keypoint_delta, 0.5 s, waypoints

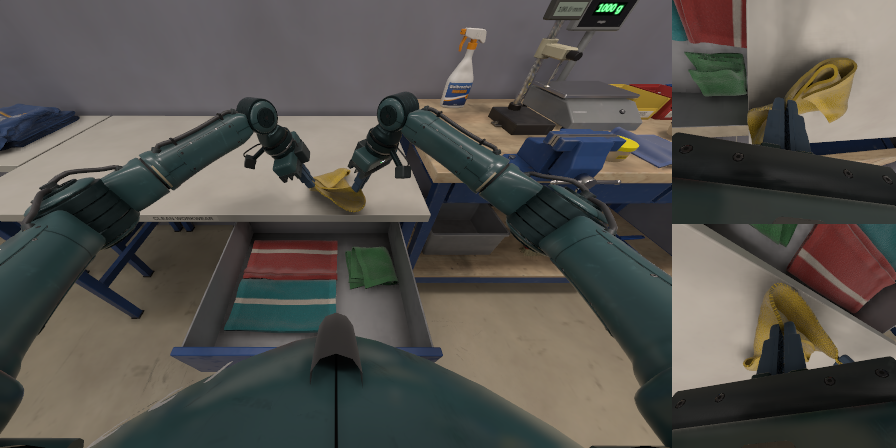R 58 352 482, -28 94 18, -69 -7 -72, 4. L -70 351 499, 40 89 22, 1 -24 97, 2. Base. Head 0 46. Camera 1256, 0 72 70, 100 0 0

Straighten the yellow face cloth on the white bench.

R520475466506498509486488528 L485473458497497512497497522 B500500500 E500500
